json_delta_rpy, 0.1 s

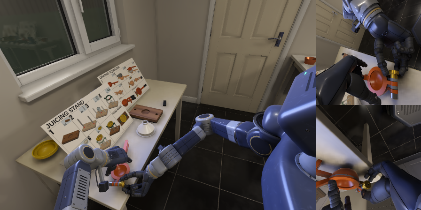R 491 95 40, 80 59 -15, -29 15 -95, 29, tips 15 24 124, 24 69 126, 6 68 125, -10 40 66, -21 39 59. L 548 66 70, 28 -10 -95, 32 95 0, 65, tips 15 8 124, 15 -101 125, 7 -43 74, -10 -40 66, -21 -40 59. Base. Camera 162 287 671, 49 -66 -57, -81 -58 -3

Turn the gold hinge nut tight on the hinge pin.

{"left": {"position": {"x": 0.2, "y": 1.0, "z": 1.3}, "rotation": {"roll": -0.4, "pitch": 0.2, "yaw": 0.3}, "grip": 0.60, "thumb": {"thumb_x": 0.0, "thumb_y": -5.5, "thumb_z": -0.1}, "index": {"index_x": 0.0, "index_y": 5.5, "index_z": -0.1}}}
